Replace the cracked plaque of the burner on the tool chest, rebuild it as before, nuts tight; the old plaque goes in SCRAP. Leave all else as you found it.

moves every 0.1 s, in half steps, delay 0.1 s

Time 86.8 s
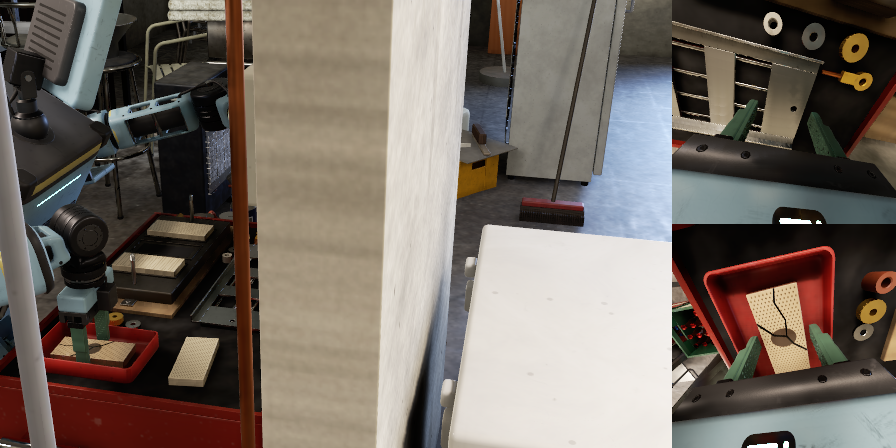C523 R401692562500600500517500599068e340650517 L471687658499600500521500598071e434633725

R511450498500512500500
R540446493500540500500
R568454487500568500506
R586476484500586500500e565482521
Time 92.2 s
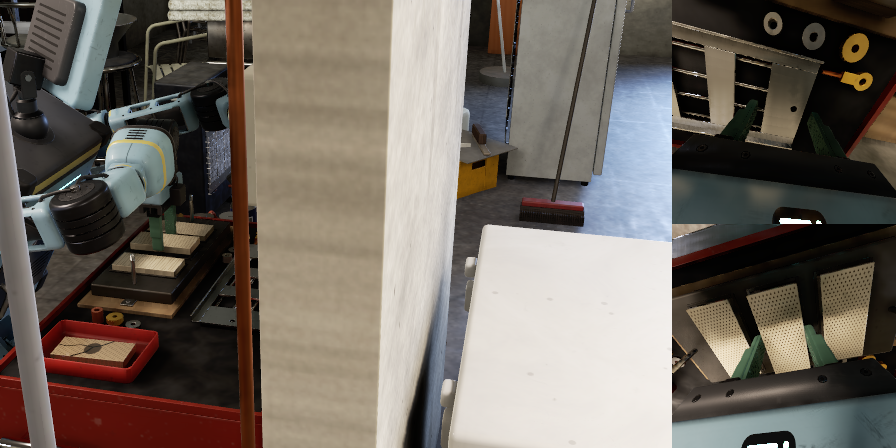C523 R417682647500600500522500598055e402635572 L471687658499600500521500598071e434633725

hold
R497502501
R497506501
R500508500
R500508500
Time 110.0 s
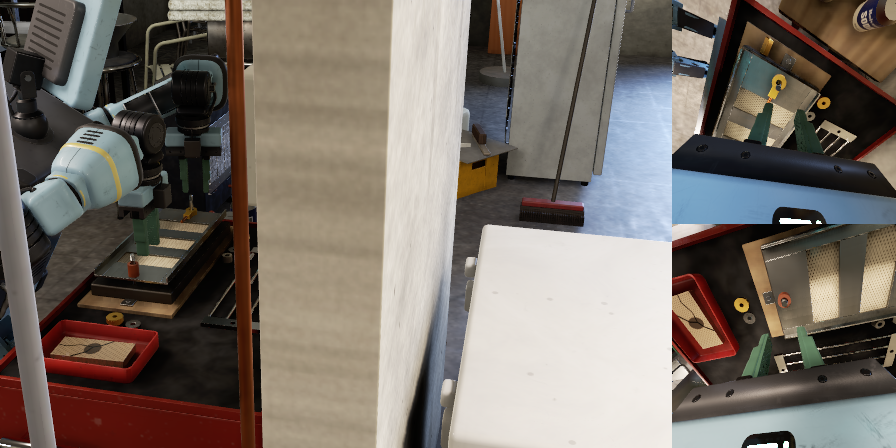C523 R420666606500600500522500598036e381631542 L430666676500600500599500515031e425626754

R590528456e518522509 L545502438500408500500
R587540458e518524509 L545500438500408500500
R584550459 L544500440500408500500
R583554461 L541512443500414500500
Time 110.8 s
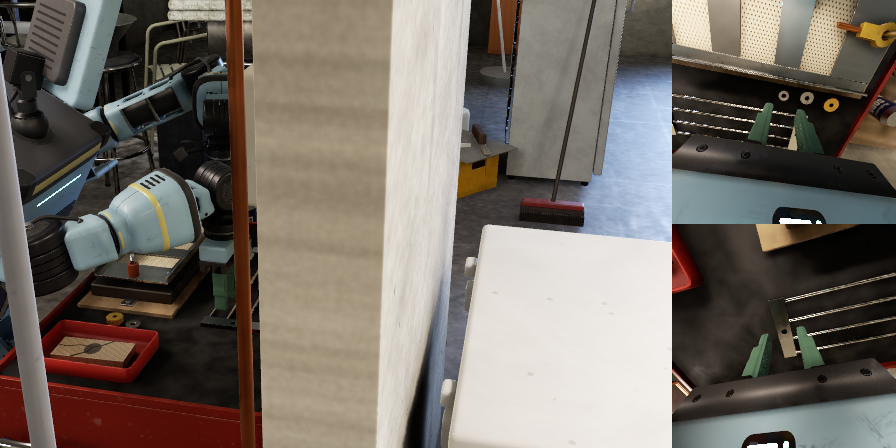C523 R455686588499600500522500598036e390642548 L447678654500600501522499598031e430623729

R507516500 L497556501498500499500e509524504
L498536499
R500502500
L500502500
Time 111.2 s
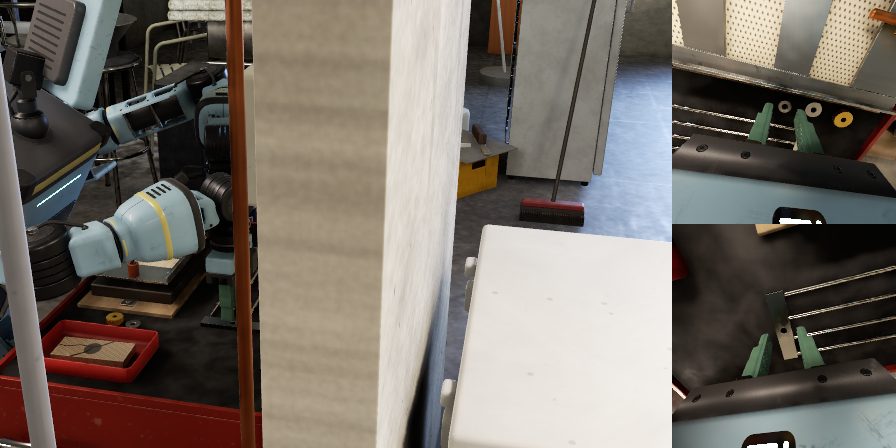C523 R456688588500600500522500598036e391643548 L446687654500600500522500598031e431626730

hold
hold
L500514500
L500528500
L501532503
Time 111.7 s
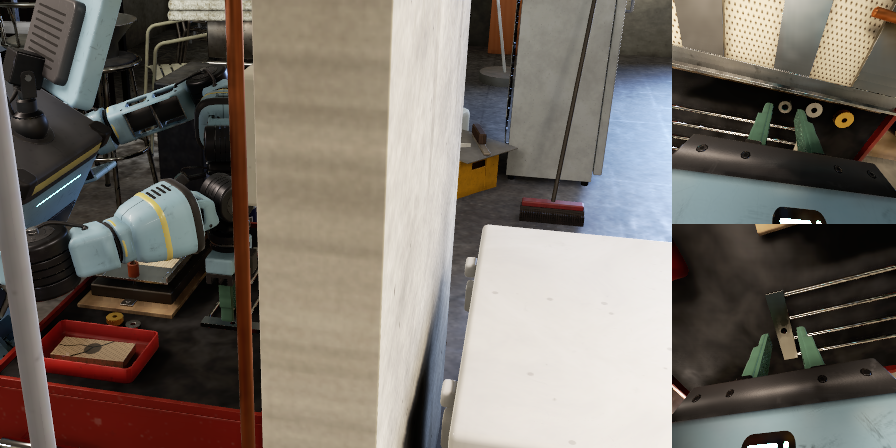C523 R456688588500600500522500598036e391643548 L446688654500600500522500598031e432627730

L501528503
L500518500
hold
hold
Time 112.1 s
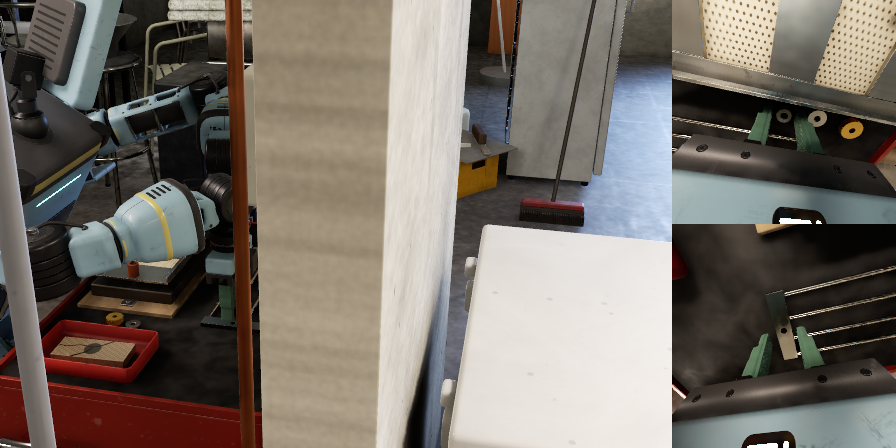C523 R456688588500600500522500598036e391643548 L446694654500600500522500598031e433630730

L500498500500500500484
hold
hold
hold
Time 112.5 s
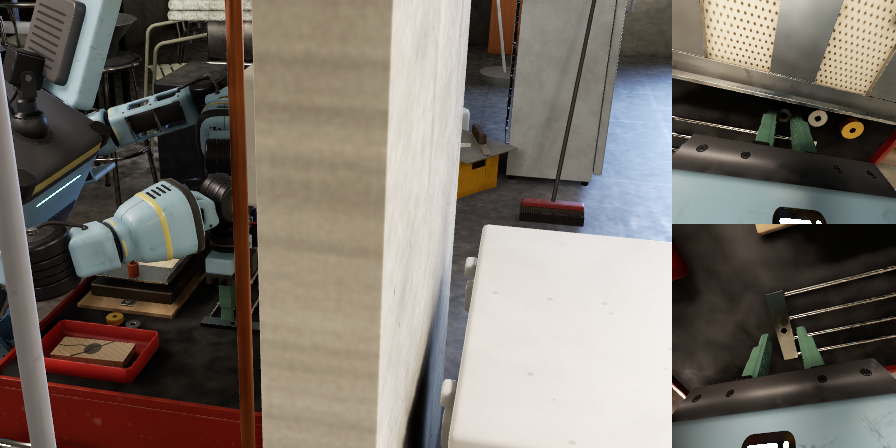C523 R456688588500600500522500598036e391643548 L446693654500600500522500598019e433630730

L499496502
L499472502500500500495
L500442500e490472501
L500414500e484456499
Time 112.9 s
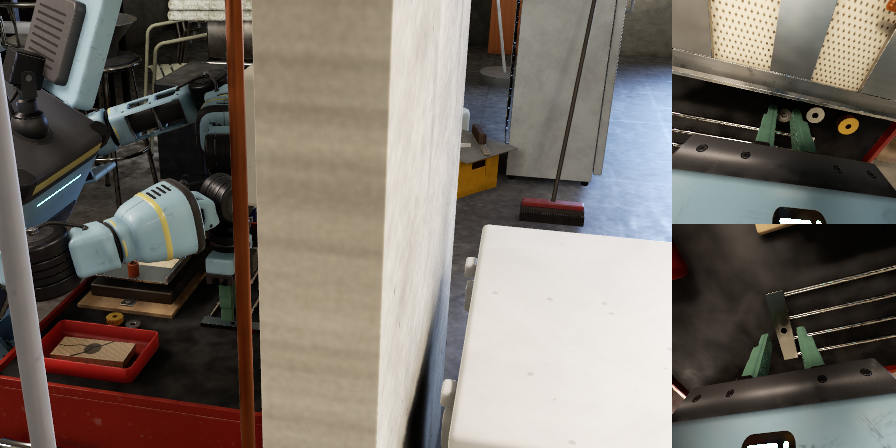C523 R456688588500600500522500598036e391643548 L446689654500600500522500598019e432629730

L496400507e481452500
L479408529e478458526
R500500500 L460428555e475466553
L447456575e474480576
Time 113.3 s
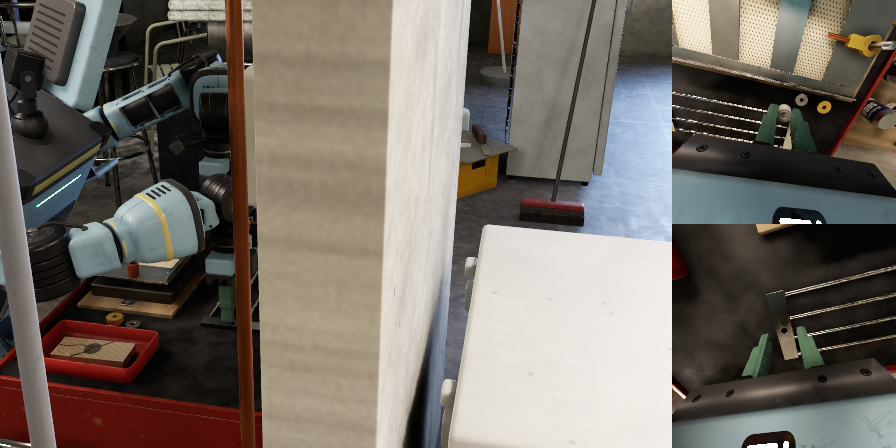C523 R456689587500600500522500598036e391644548 L442668660500600500522500598019e427618736

L437480586e472492587
L435496589e469502592
L437504586e466506585
L451516564
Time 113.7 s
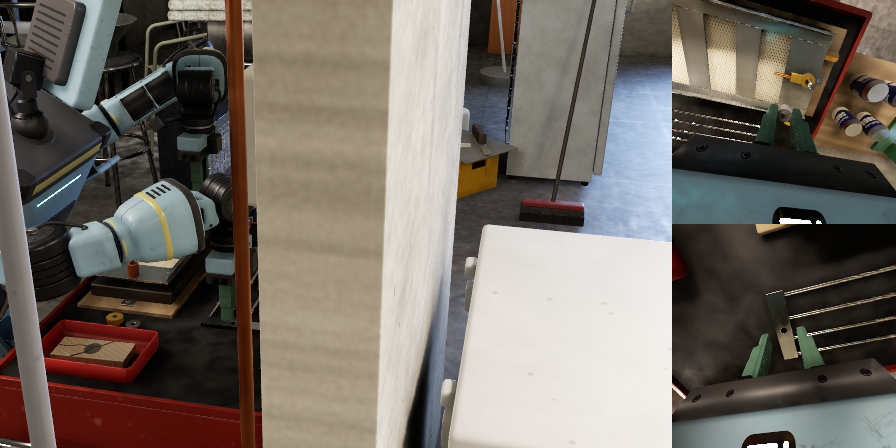C523 R456688588500600500522500598036e391643548 L428665679501600499522500598019e420617756

L469526540
L486520517
hold
hold
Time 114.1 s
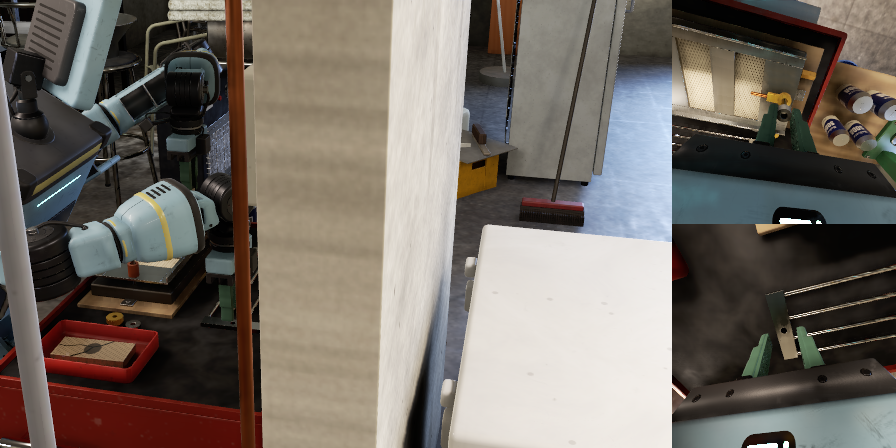C523 R456688588500600500522500598036e391643548 L424669684500600500522500598019e418620761

hold
L500502500
L502506501
L502516501
L500526500
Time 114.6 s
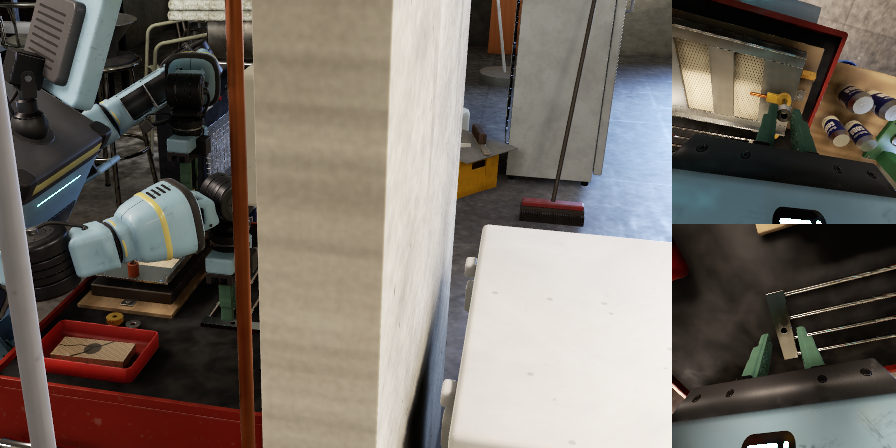C523 R456688588500600500522500598036e391643548 L424670684500600500522500598019e418620762

L500532500
L500532500
L500526500
L500518500
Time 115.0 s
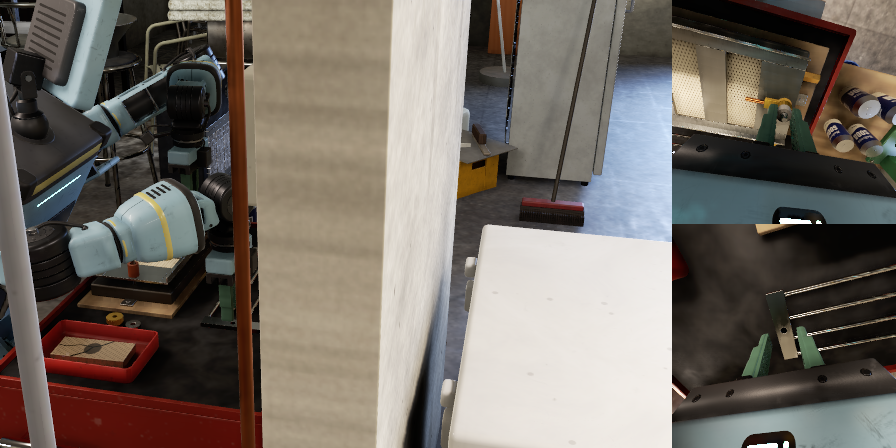C523 R456688588500600500522500598036e391643548 L424677684500600500522500598019e420623762

hold
L500502500
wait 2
R500500500502500501500 L500502500502500501513
L500500500
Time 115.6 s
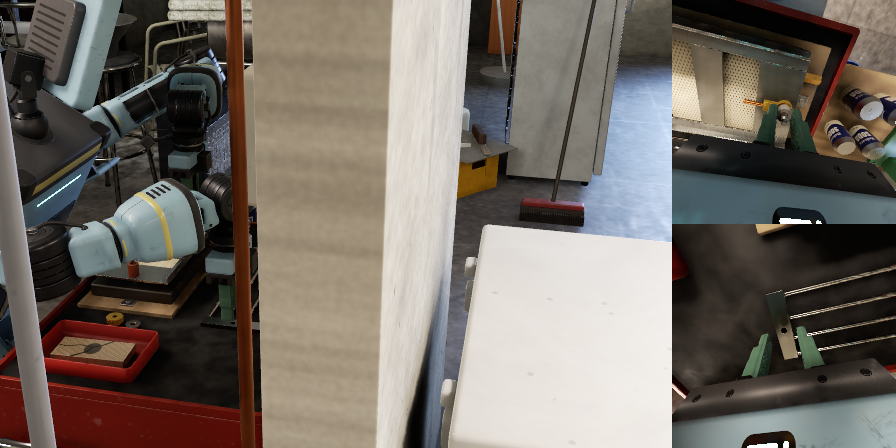C523 R456688588500600500522500598036e391643548 L424678684500600500522500598019e420624762

L500488500
L500470500
L500460500e489478498
L504456498501500498504
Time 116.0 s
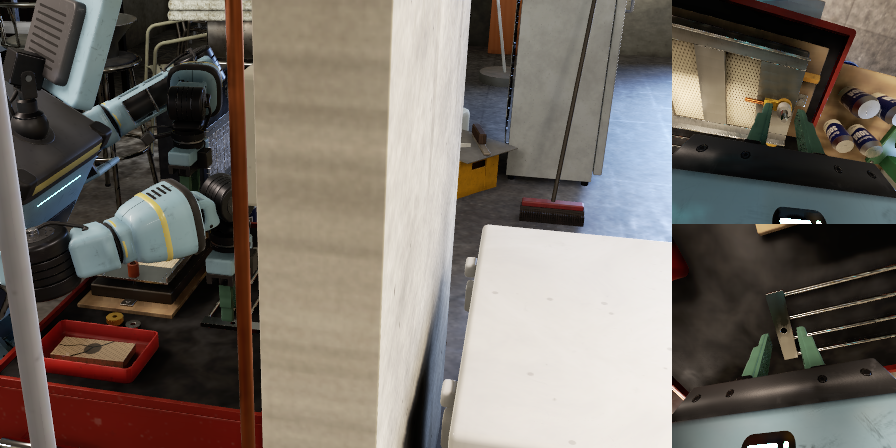C523 R456688588500600500522500598036e391644548 L425675684499600500522500598032e420623761

L531462485
L560474470500500500500
L581488460
L590500456e527502444
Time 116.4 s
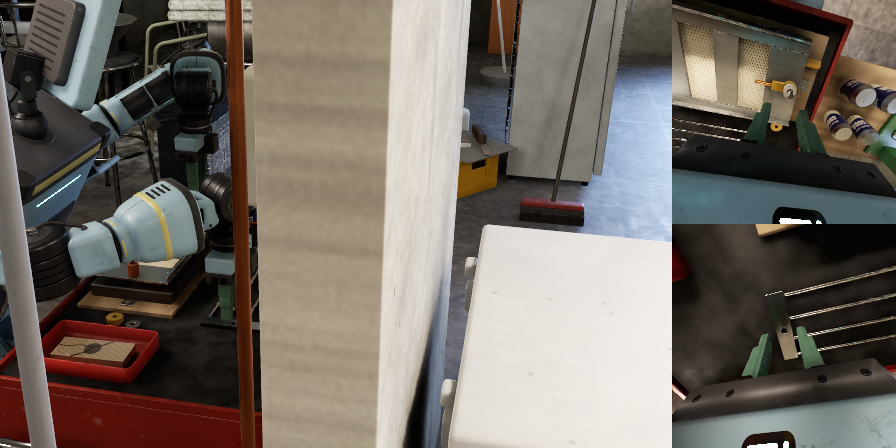C523 R456688588500600500522500598036e391644548 L433666680500600501522499598036e422620754

L590518456e527508444
L588534457e530520443
L587546458498500499500e530528443
L584552459e527530444
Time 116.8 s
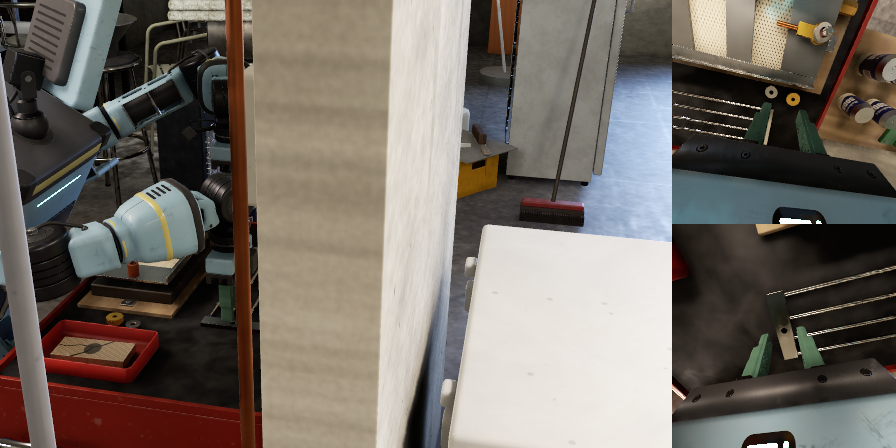C523 R456688588500600500522500598036e391644548 L450670671500600501522499598036e427622745

L580558461e525534443
L573560464e521536445
L552556474e517532456
L531546485
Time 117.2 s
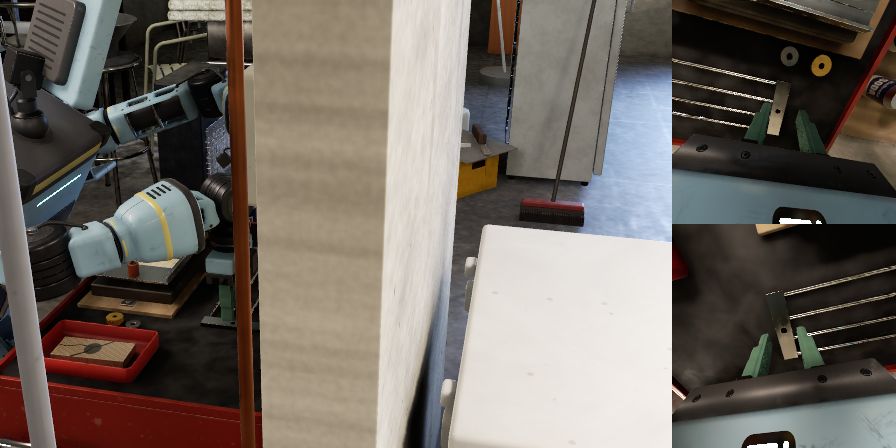C523 R456688588500600500522500598036e391643548 L468682663499600501522499598036e432629732

L515526495
hold
L500500500500498500500
hold
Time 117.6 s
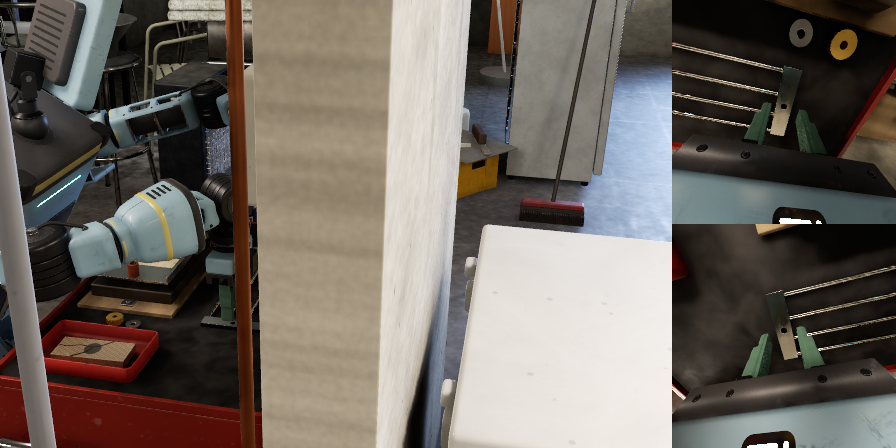C523 R456688588500600500522500598036e391644548 L472688661500600501522499598036e434632728

hold
R500514500 L500512500498500499500
R500526500 L500524500
R500530500 L500528500
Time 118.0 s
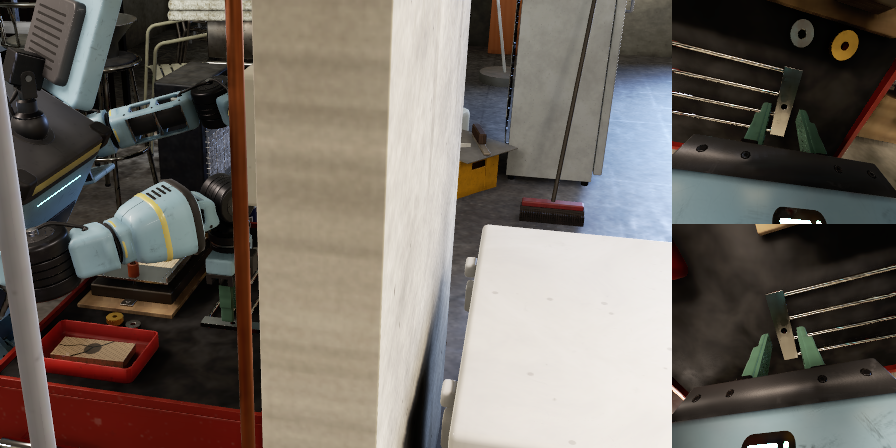C523 R456689588500600501522500598036e391644548 L472689661500600500521500598036e434633729

R501524498 L501524498
R500514500 L501516498
R500504500
hold
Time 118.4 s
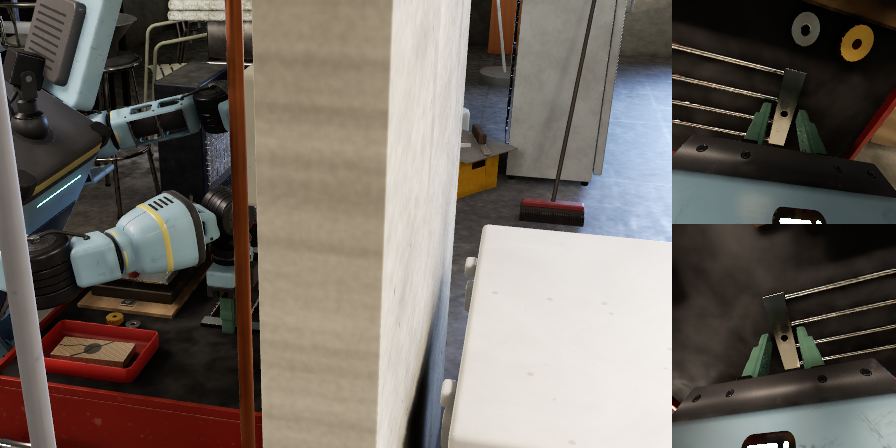C523 R456694588500600500522500598036e391647548 L472694661500600500521500598036e434636729

R500500500500500500474 L497500501500500500474
hold
hold
hold
